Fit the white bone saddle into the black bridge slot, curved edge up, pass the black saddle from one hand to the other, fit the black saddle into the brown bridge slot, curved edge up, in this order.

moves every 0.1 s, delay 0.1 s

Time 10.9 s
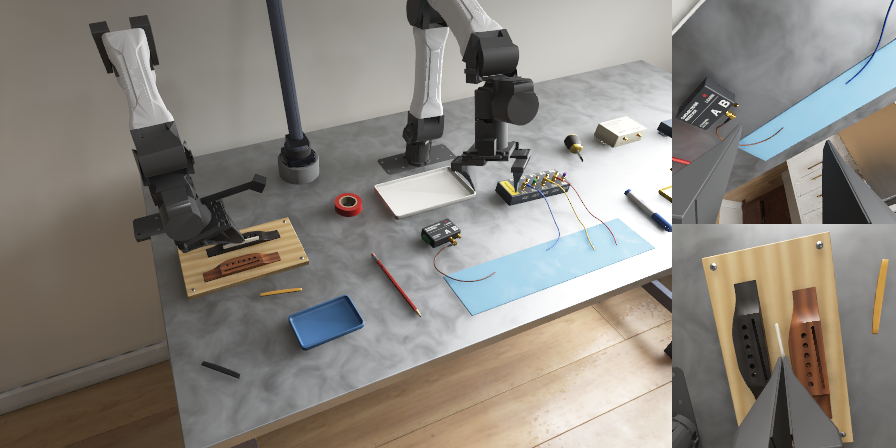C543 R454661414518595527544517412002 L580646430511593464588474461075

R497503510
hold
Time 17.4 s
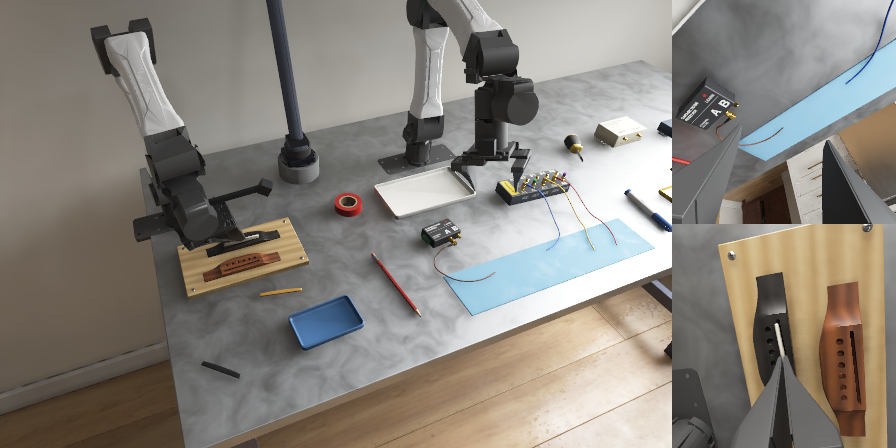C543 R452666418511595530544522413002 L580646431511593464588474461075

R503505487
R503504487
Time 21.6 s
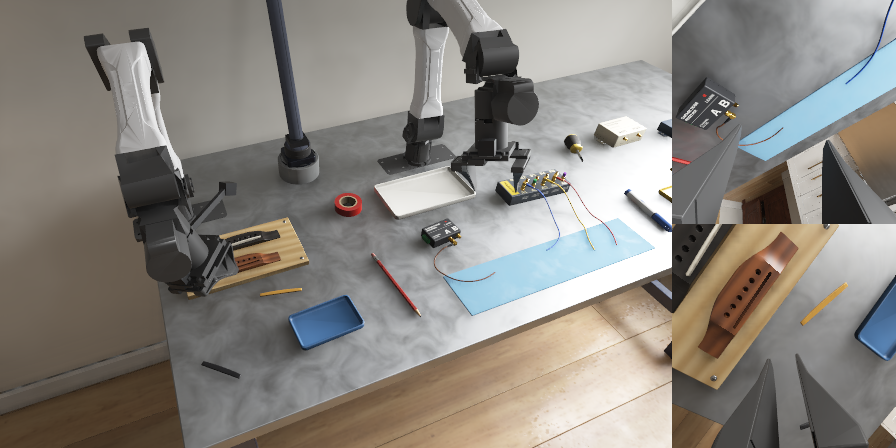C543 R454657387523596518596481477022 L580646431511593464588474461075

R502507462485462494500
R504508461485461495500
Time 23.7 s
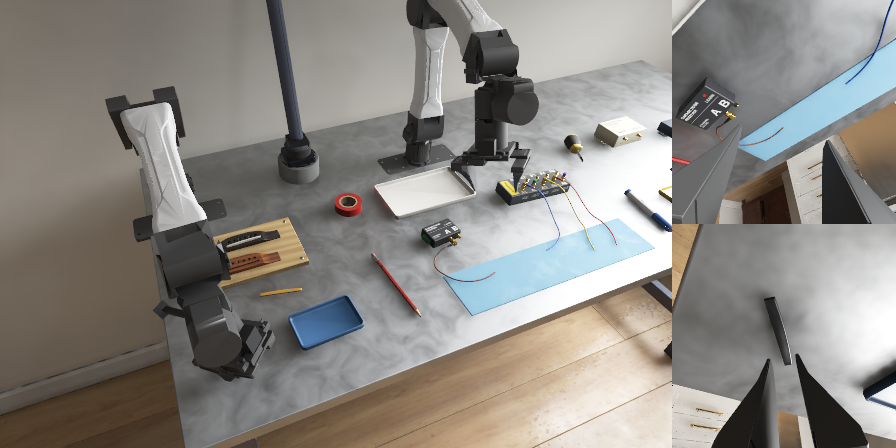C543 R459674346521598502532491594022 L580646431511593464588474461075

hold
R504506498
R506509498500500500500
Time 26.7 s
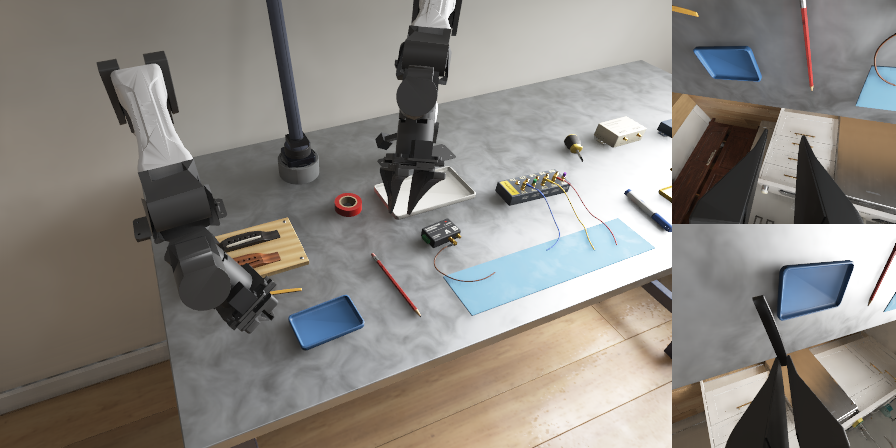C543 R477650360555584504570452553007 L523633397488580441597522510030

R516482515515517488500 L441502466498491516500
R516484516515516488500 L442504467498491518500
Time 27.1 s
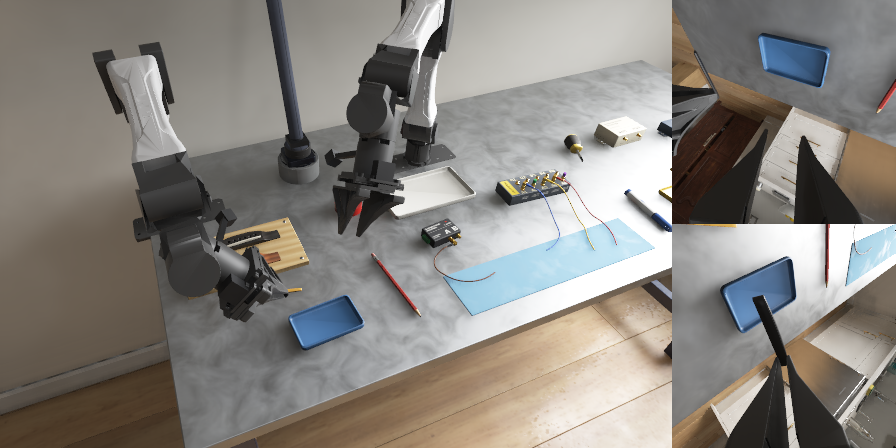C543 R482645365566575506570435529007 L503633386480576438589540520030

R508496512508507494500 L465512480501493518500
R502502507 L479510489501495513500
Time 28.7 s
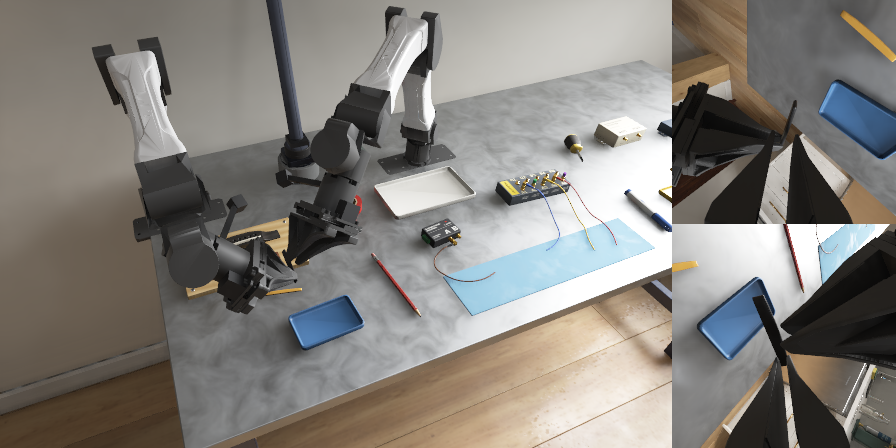C543 R485644370573568507567427512007 L482639378462569438570565529018

hold
hold
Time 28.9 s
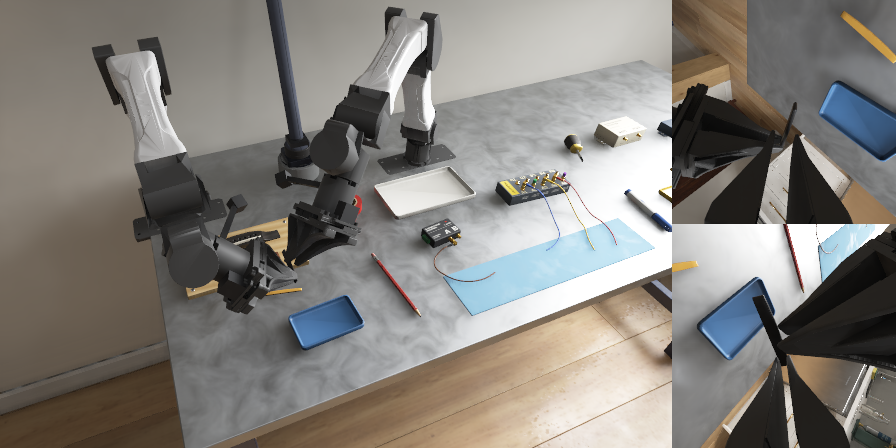C543 R485644370573568507567427512007 L482639378462569438570565529018

L498504499
hold
L499504499
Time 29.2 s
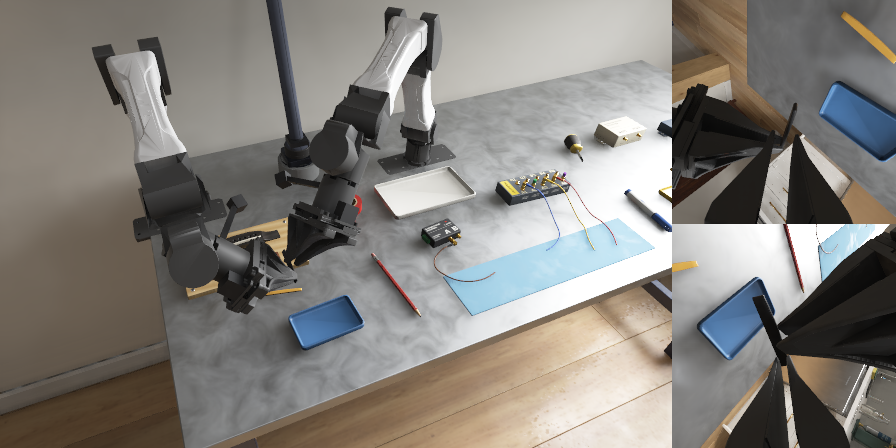C543 R485644370573568507567427512007 L482639378462569438570565529018

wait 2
L499504499501499500482
hold
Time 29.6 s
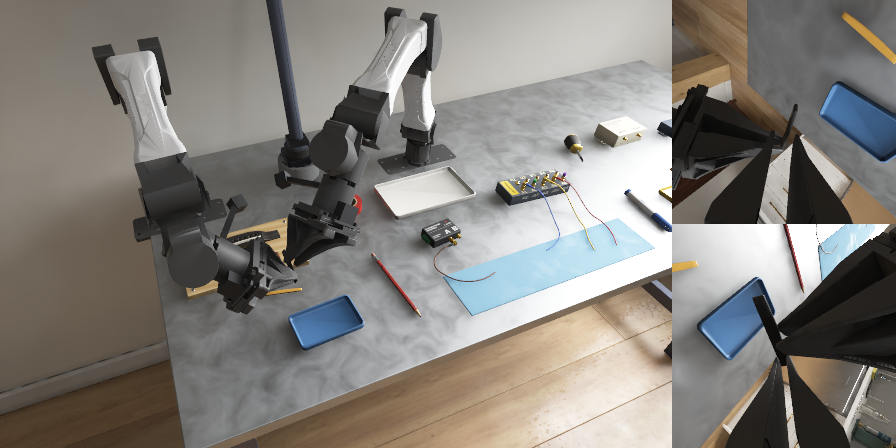C543 R485644370573568507567427512007 L482639378462568438570565529018

hold
hold
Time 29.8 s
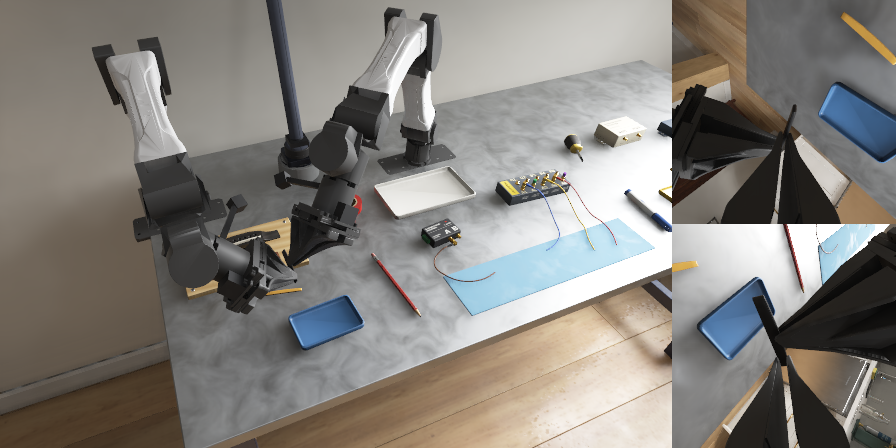C543 R485644370573568507567427512007 L482639378462569438570565530002

hold
hold
R501498501500500499515
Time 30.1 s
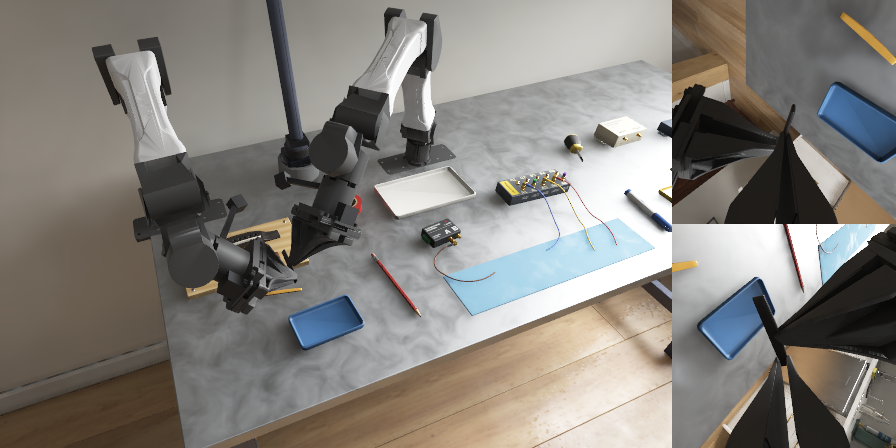C543 R485644370573568507567427512007 L482639378462569438570565530002

hold
hold
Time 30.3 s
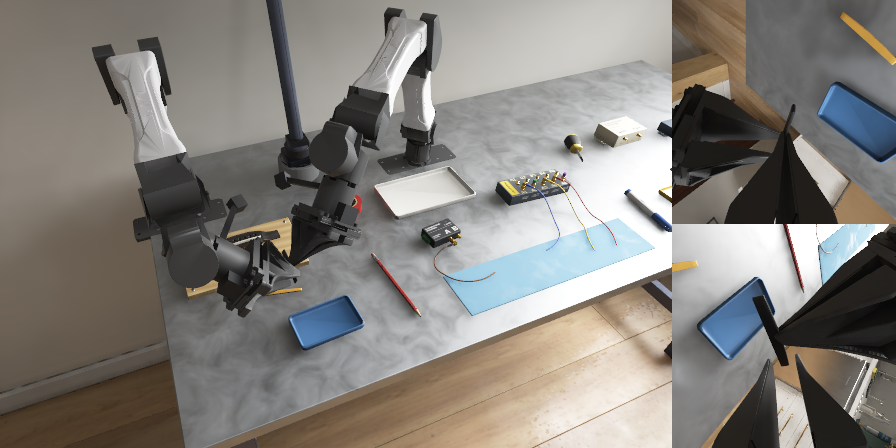C543 R486644370573568507567427512022 L482639378462569438570565530002

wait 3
R490492496
R476488492499500500500 L499502499500501499500
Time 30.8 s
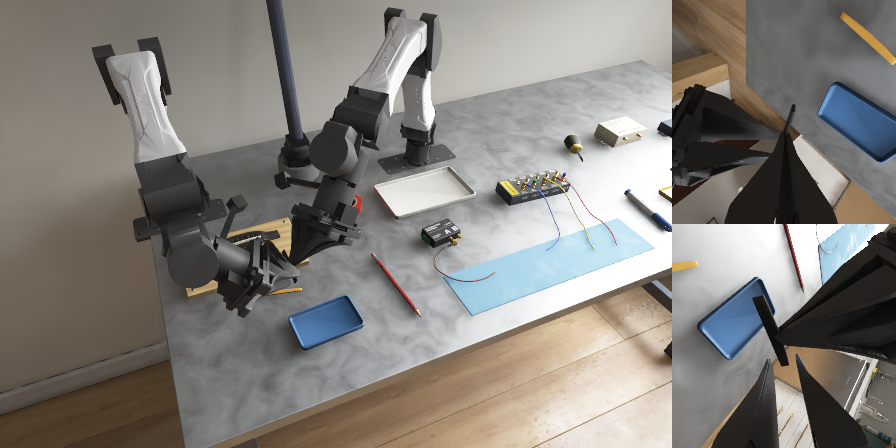C543 R485644369573568507567427512022 L482639378462569438570565530002

R458486485497502503500 L498501500499507496500
R442489481494504508500 L497500503498514492500
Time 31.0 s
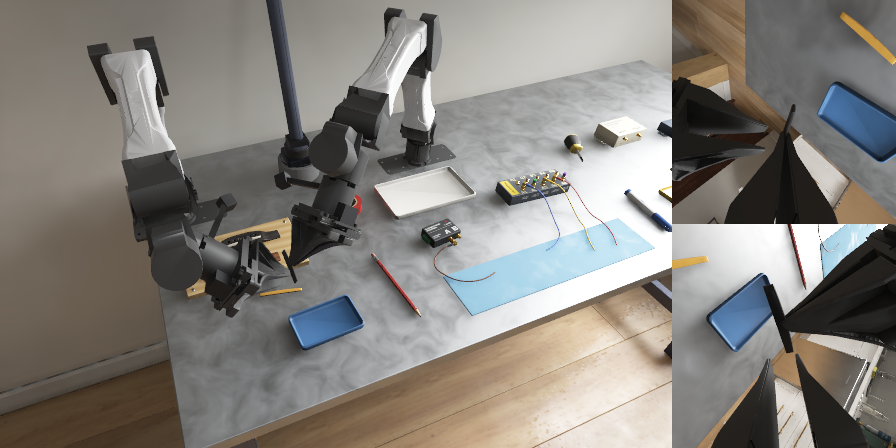C543 R480642368573569507568427513022 L482640377462569439571564529002

R432493479490506515500 L489501510496524488500
R428497480487508522500 L484503517495532484500
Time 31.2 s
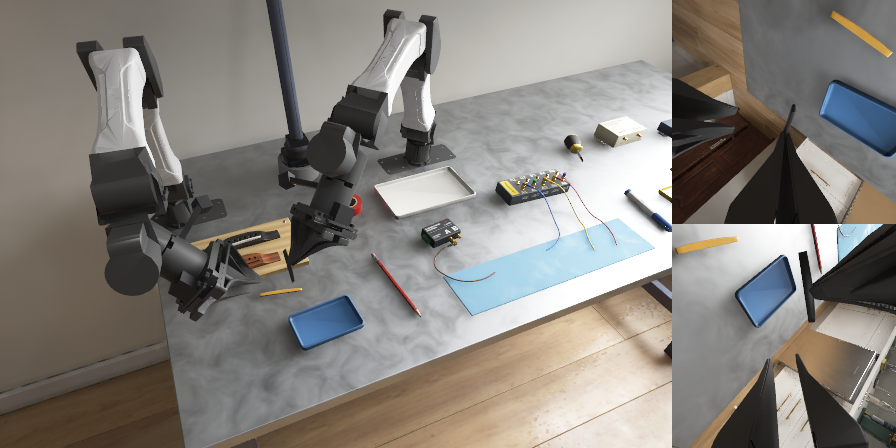C543 R468641363568573501573433513022 L481639378460571442578560519002

R428501482486509529500 L474508524493537483500
R429502482487509533500 L468512529493538484500
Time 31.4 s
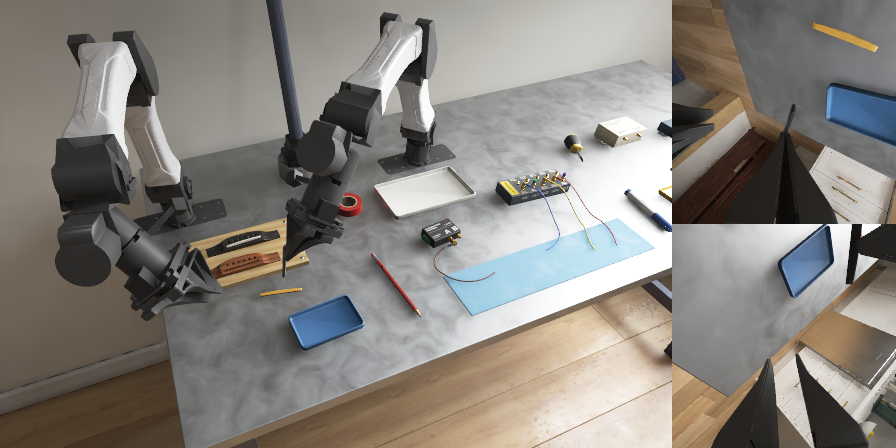C543 R450642359550586488587452514022 L476640383454574450587549492002

R434503483490508533500 L463518533493539485500
R445503486493507531500 L461522534492539486500
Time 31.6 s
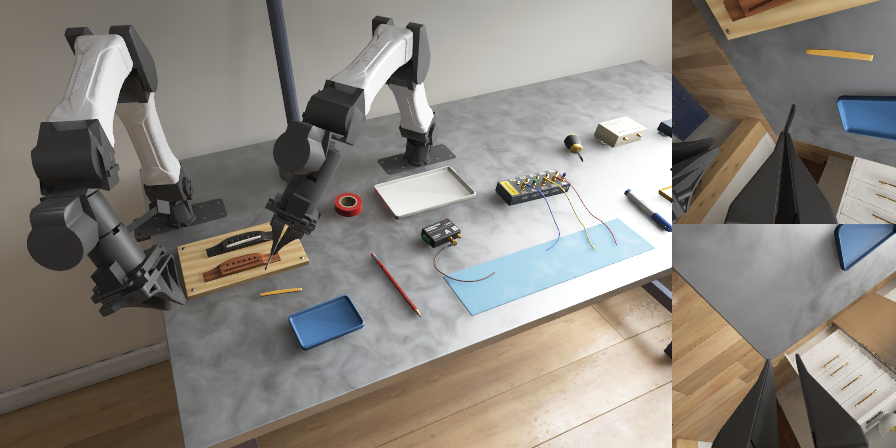C543 R440642356533592481594469512022 L471642388451576457587541473002

R459502490496505524500 L461527533491539487500
R471501492498504516500 L465530530491539489500
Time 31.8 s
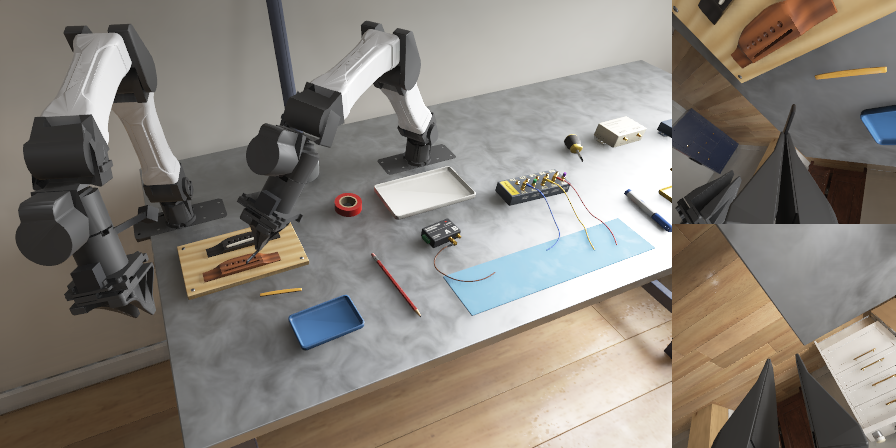C543 R430644354513596476599489508022 L464646394448578466580531448002

R487500495499502508500 L473531523491536491500
L481530516492533493500
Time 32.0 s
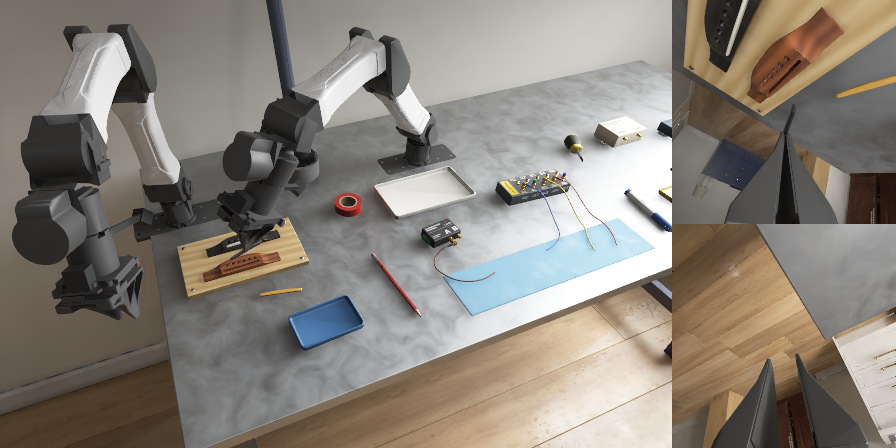C543 R426643352504597475600497506022 L457652400445580474565521427002

R497501499 L488523509494525495500
R498501499500500501500 L493517505496517497500
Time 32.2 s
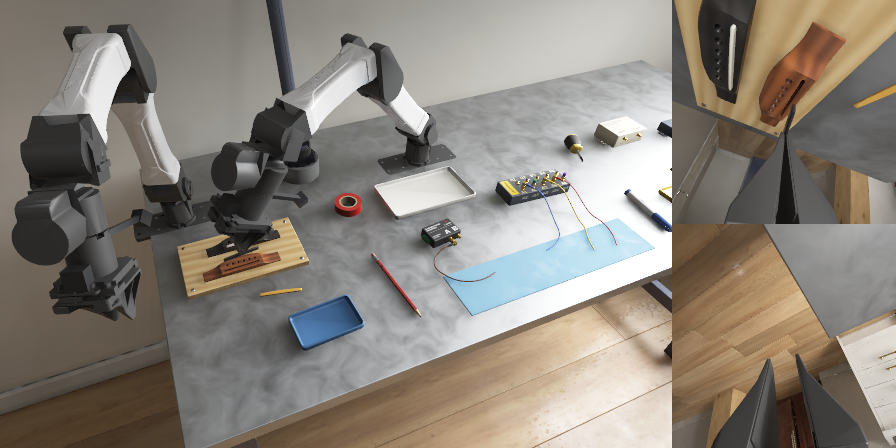C543 R425643352503597475600499506022 L454658402445581481550514414002

L497510502498509498500
hold
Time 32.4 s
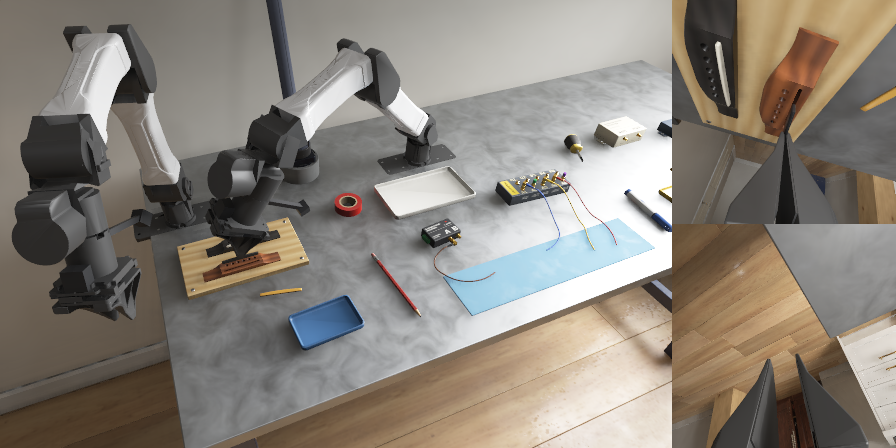C543 R425643352502597475600499506022 L453660403444582484542511410002

hold
hold
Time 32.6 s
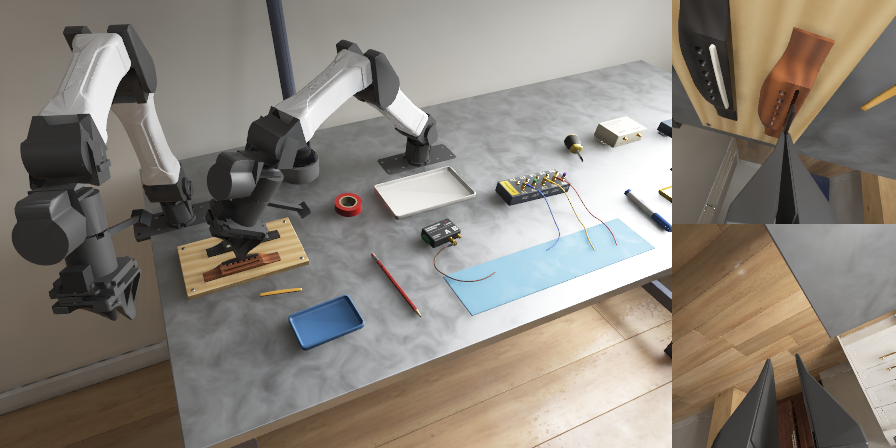C543 R425643352502597475600499506022 L453660402445582485541511409002

L498509504501502499500
L496514505500503499500
L497516504
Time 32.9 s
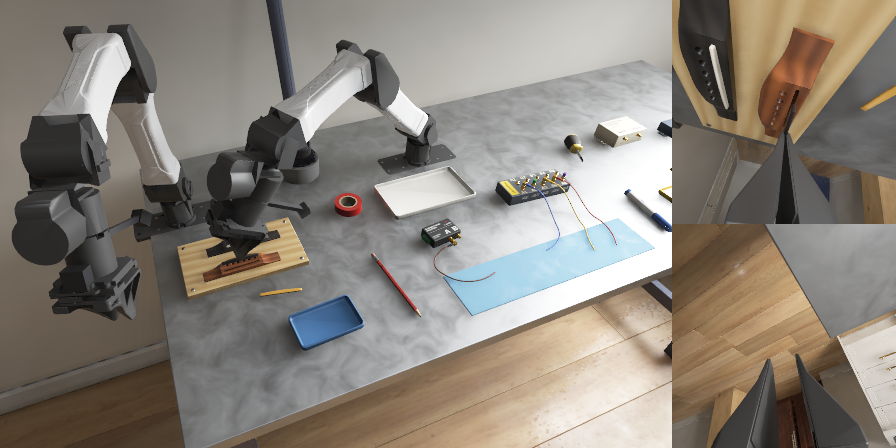C543 R425643352502597475600499506022 L453661403445582485540510409002

L499513503
L500509500
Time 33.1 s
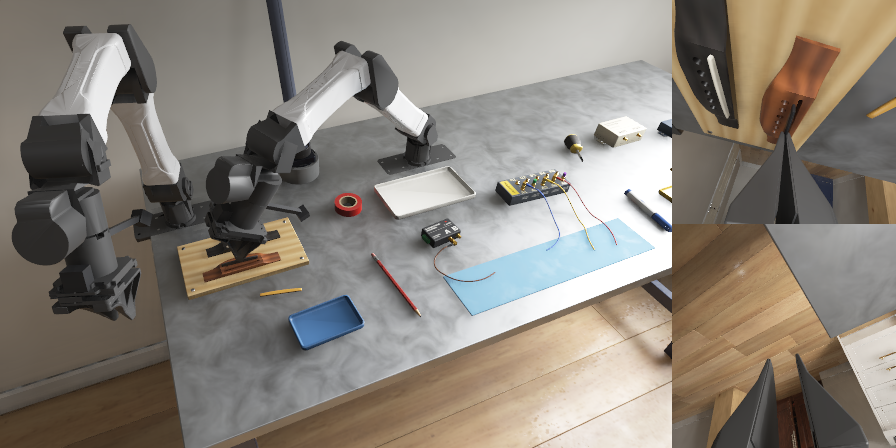C543 R425643352502597475600499506022 L452663403445582485539510408002

L501508499
L500507499
L501507497
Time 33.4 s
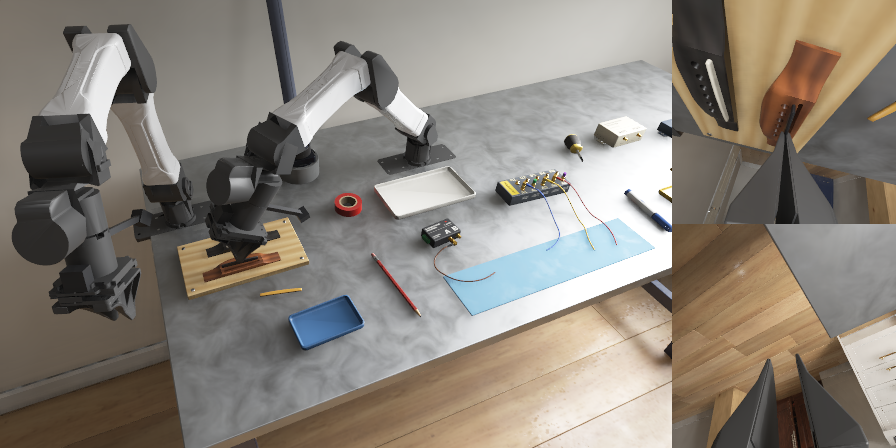C543 R425643352502597475600499506022 L453664403445582485539510408002

L502506495501500500500
L503505494
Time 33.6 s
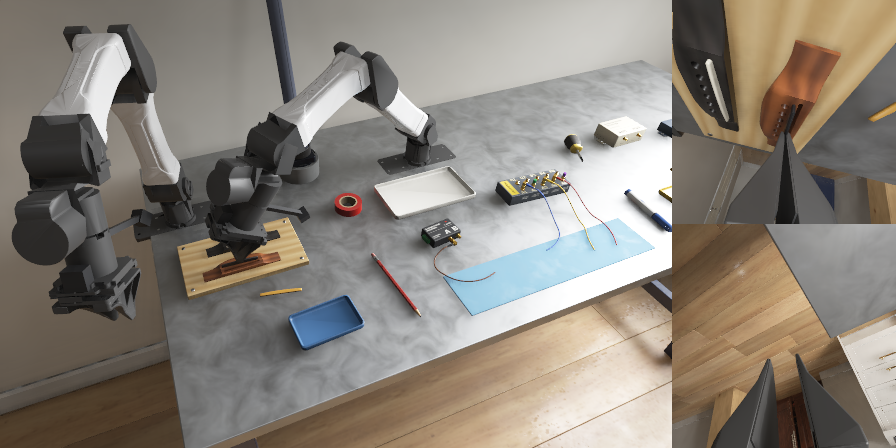C543 R425643352502597475600499506022 L453664403444582486539511408002

L501505496496500498500
L499504499493499497500
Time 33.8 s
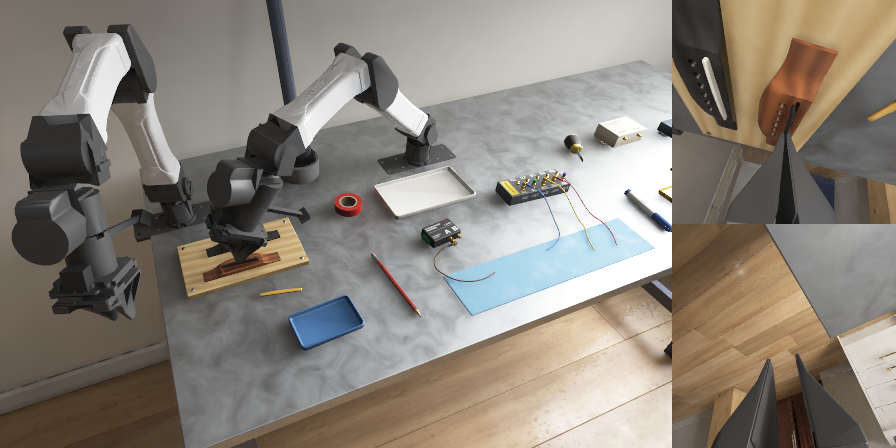C543 R425643352502597475600499506022 L453664402444582486539511408002

L500505499493499497500
hold
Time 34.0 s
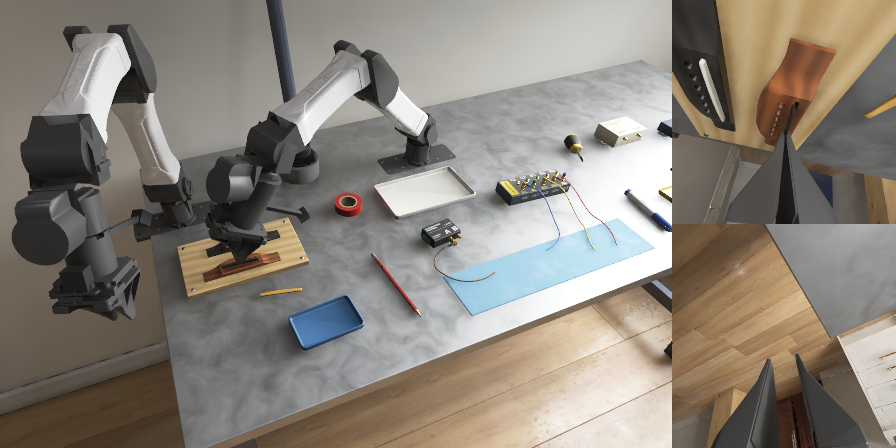C543 R425643352502597475600499506022 L452663403446582482540506408002

hold
L501506497501500500500
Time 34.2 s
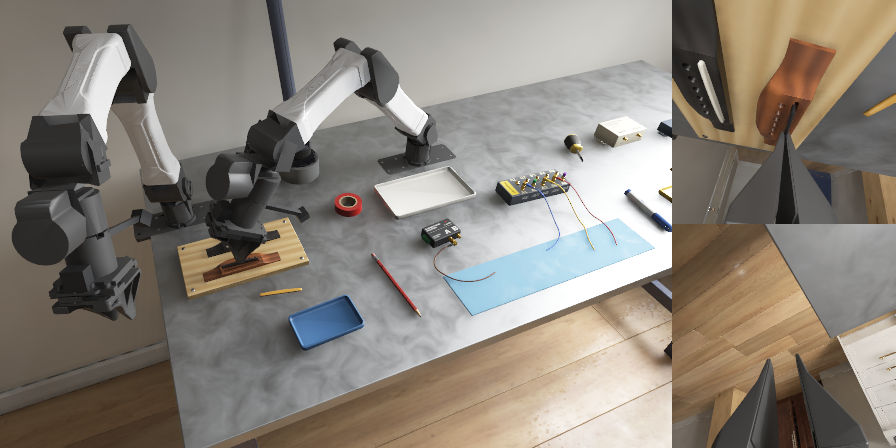C543 R425643352502597475600499506022 L452663402446582480540504408002

L503506495503501500500
L503506494505501501500
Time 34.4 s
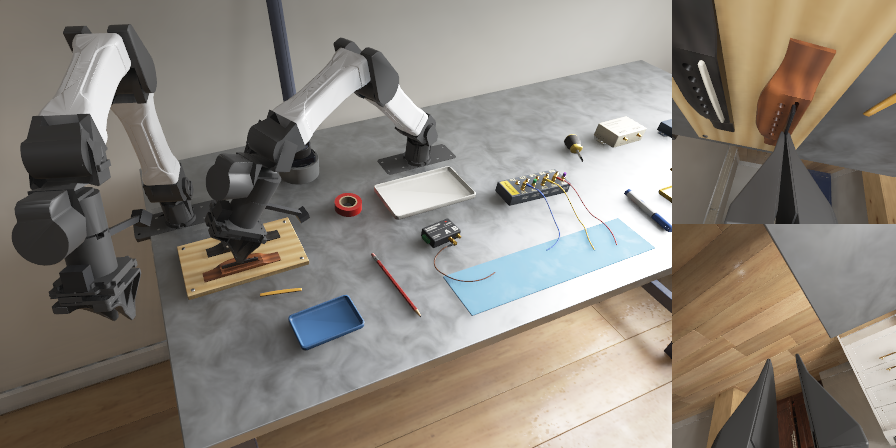C543 R425643352502597475600499506022 L453664402446582481540505408002

L504506493505501501500
L504505494503500500500
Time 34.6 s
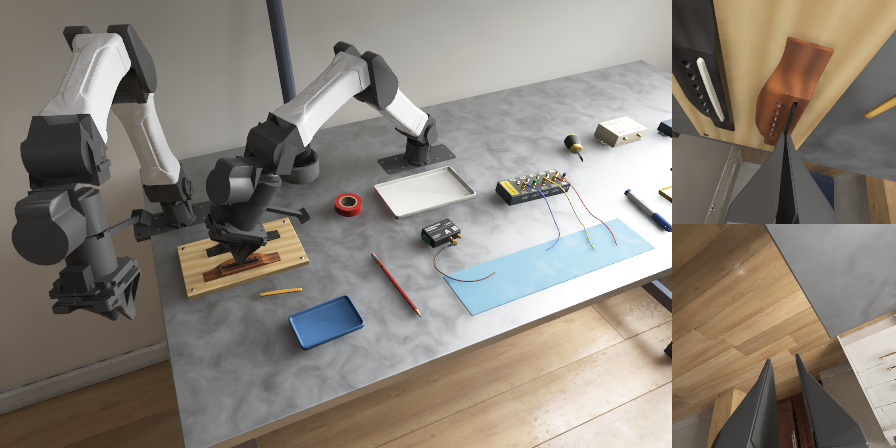C543 R425643352502597475600499506022 L453664402445582485539509408002

hold
hold
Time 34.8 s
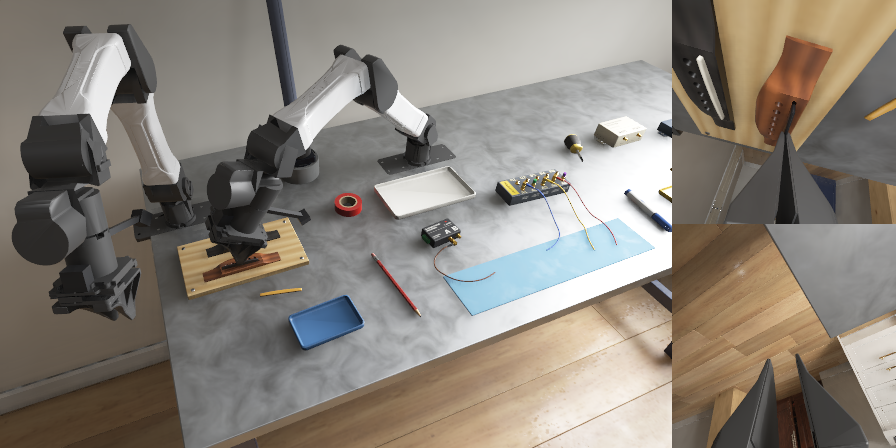C543 R425643352502597475600499506022 L453664402444582487538511408002

L503505500496499498500
L504506504493498497500
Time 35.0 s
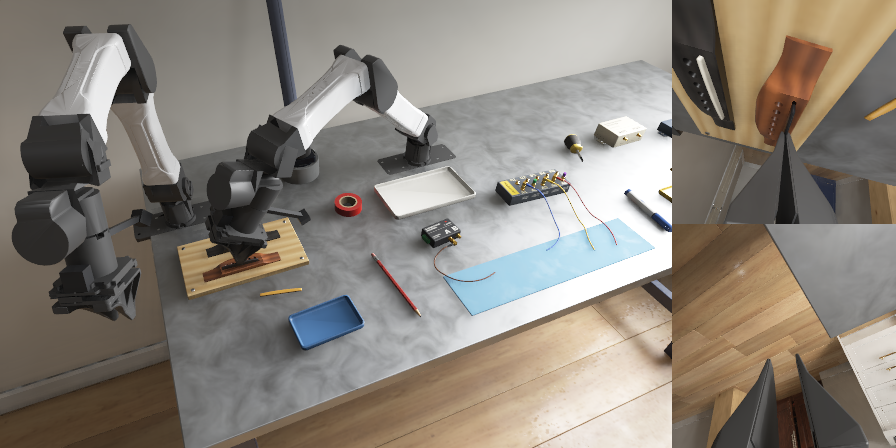C543 R425643352502597475600499506022 L453664402444582487538511408002

L509509504494498497500
L511511504
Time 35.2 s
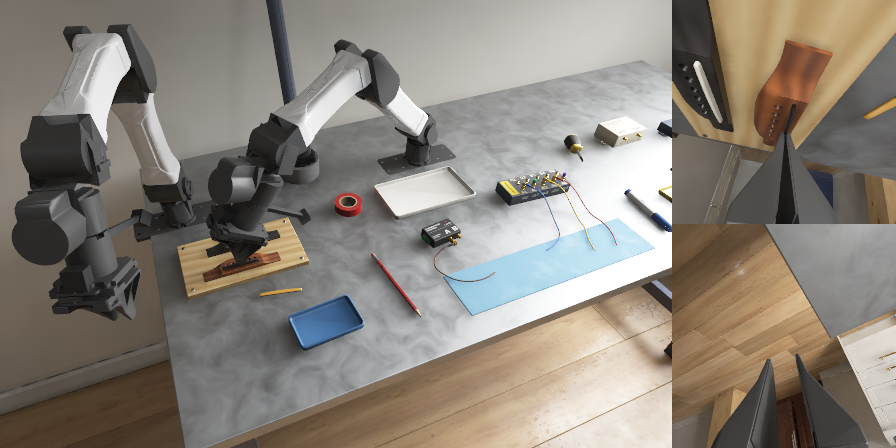C543 R425643352502597475600499506022 L453664402445581480540505408002

L509511504501500495500
L506514506503500492500
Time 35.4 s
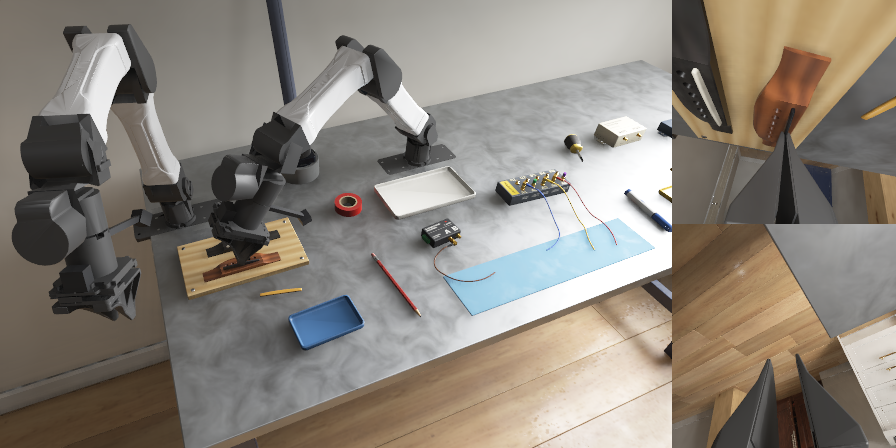C543 R425643352502597475600499506022 L453664402444580479540504408002

L508514504505500490500
L507515503505500490500
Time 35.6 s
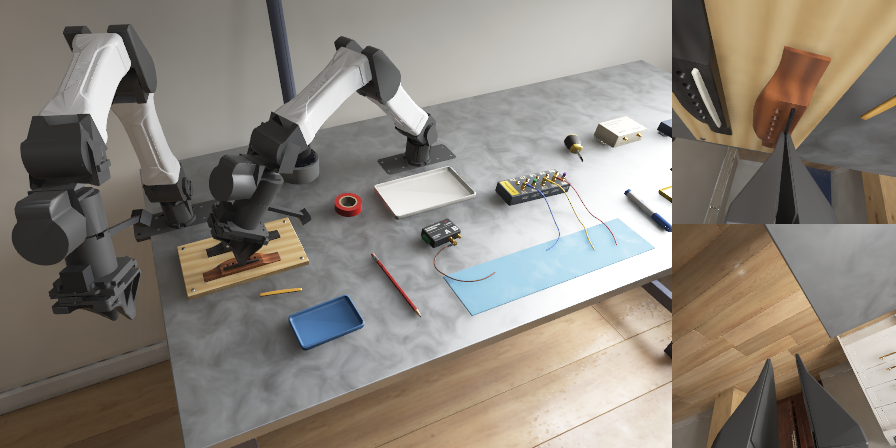C543 R425643352502597475600499506022 L453665402447582480540503408002

L506514503505500491500
L505514503504500492500
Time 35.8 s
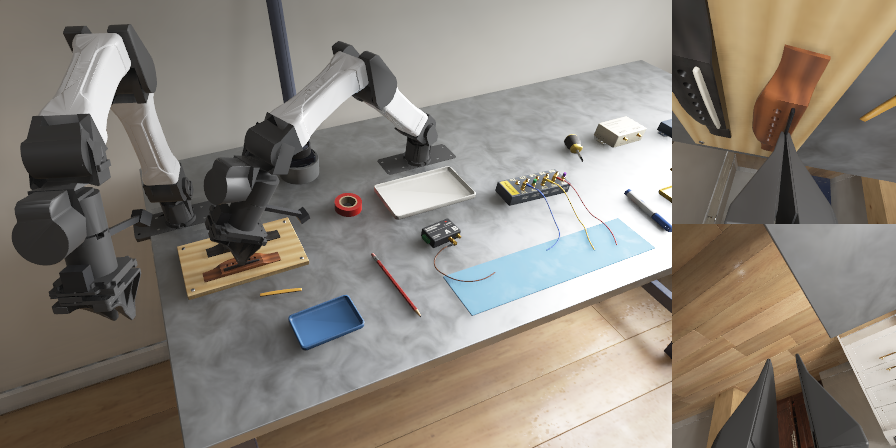C543 R425643352502597475600499506022 L453665402450585482540504408002

hold
hold
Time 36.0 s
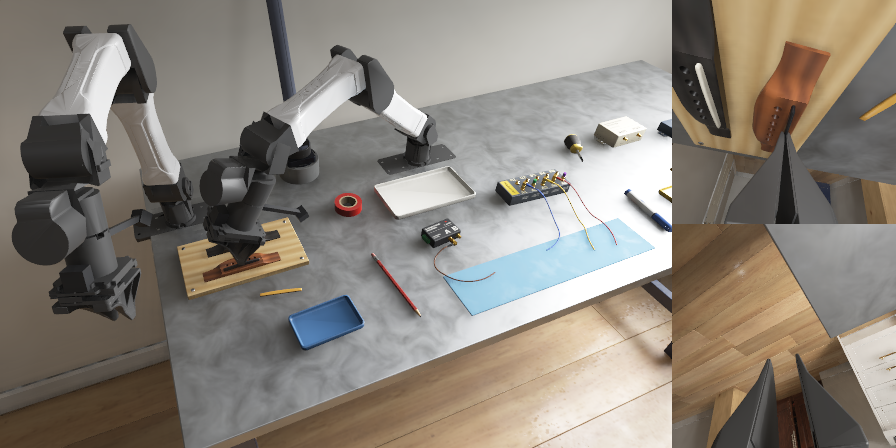C543 R425643352502597475600499506022 L453665402451586483540504408002

hold
L505510503499500501500
L505506503497500505500
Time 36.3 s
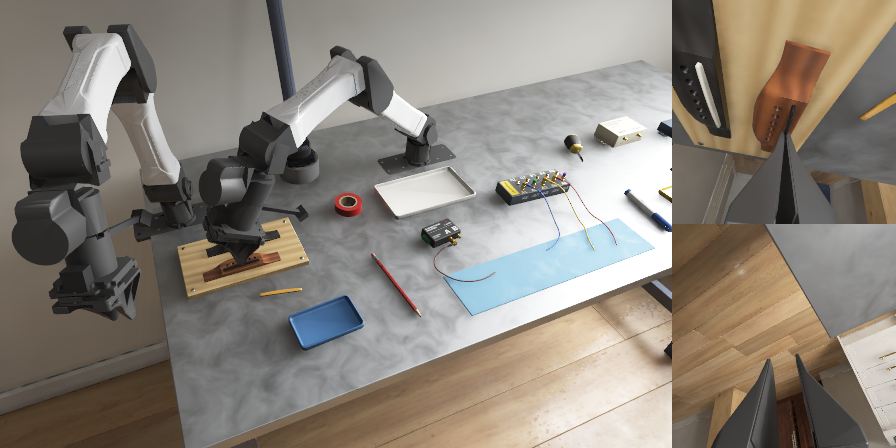C543 R425643352502597475600499506022 L453665402451585482540504409002

L506507506498500504500
L508509507
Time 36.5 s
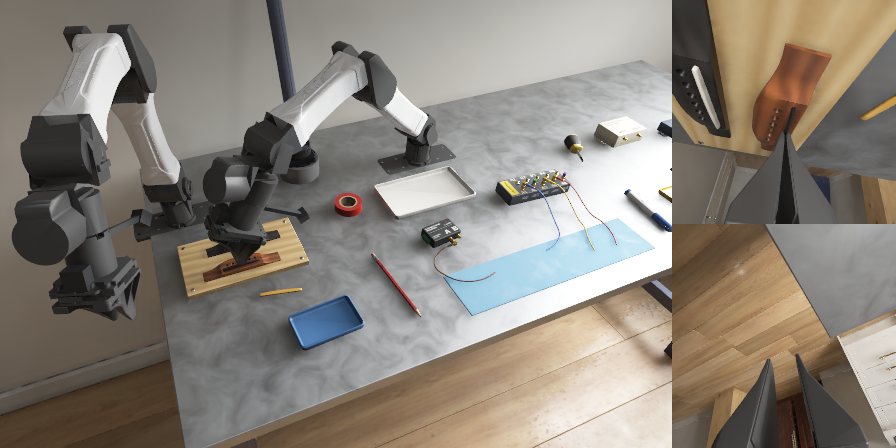C543 R425643352502597475600499506022 L453665402448583479540503409002

L508511507
L508511507
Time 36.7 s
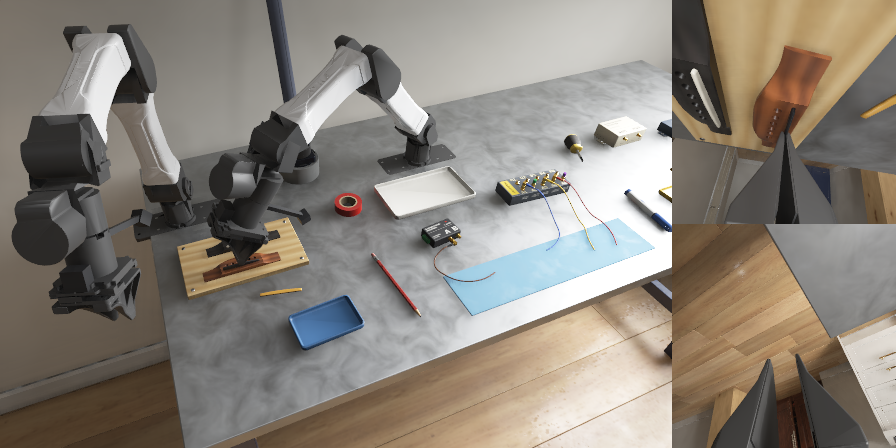C543 R425643352502597475600499506022 L453664402445580477540502409002

hold
hold
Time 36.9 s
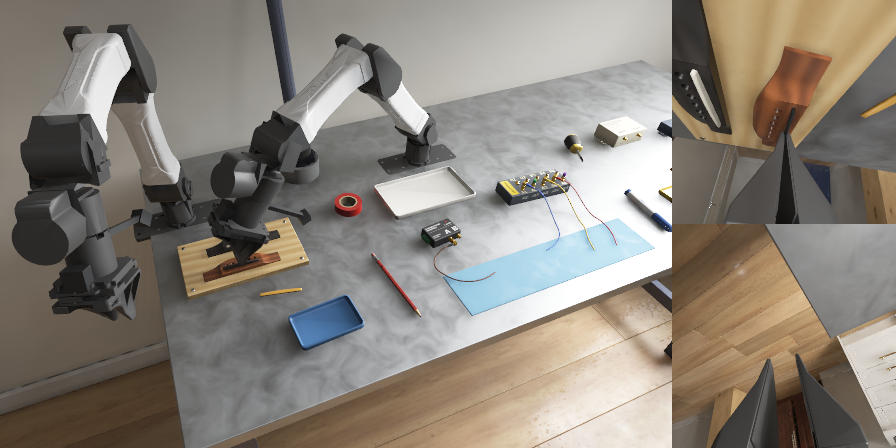C543 R425643352502597475600499506022 L453664402445580477540502408002

L508510505
L508509504
L510509504
L512509505503500497500
